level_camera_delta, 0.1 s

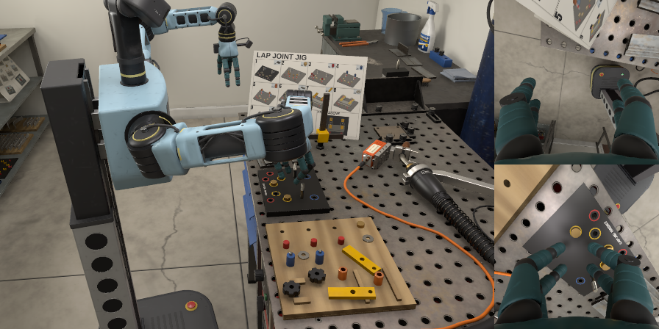R 122 689 1052, -3 100 -2, -81 -1 58, 31, tips 19 -23 131, 19 23 131, -19 23 131, -19 -23 131. L -74 570 1525, 0 100 0, 27 0 -96, 112, tips 19 66 131, 19 -66 131, -19 -66 131, -19 66 131. Base. Camera 777, -1 53 85, 100 1 0

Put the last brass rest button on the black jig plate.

R553499461503493497501t500499500i500500500m500500500r500500501 L500500500500500500500 B500500500
